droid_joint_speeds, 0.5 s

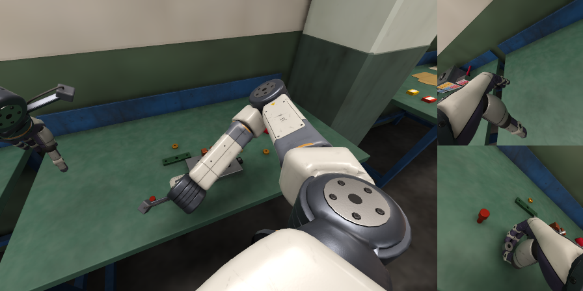R joints 85 49 -120 132 28 -86 122, 432 -207 15, 3 -1 -100, 91 -40 3, 15, tips 15 33 124, 23 63 125, 6 62 124, -11 43 56, -22 42 51. L joints 83 14 -66 87 47 -96 62, 625 -2 252, 0 0 -100, -100 0 0, 96, tips 15 12 123, 21 -106 124, 4 -106 125, -13 -107 122, -28 -104 102. Torso joints 716. Base. Head -46 43. Camera 107 -60 582, 51 -53 -68, -72 -69 0

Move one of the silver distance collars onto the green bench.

[0.00, 0.00, 0.00, 0.00, 0.00, 0.00, 0.00, 0.75, -0.002, -0.031, 0.008, 0.002, 0.019, 0.003, 0.000, 0.019, 0.004, 0.000, 0.000, 0.000, 0.000, 0.000, 0.000, 0.00, 0.00, 0.00, 0.00, 0.00, 0.00, 0.00, 0.00, 0.000, 0.000, 0.000, 0.000, 0.000, 0.000, 0.000, 0.000, 0.000, 0.000, 0.000, 0.000, 0.000, 0.000, 0.000, 0.000, 0.000, 0.000, 0.000, 0.00, 0.00]
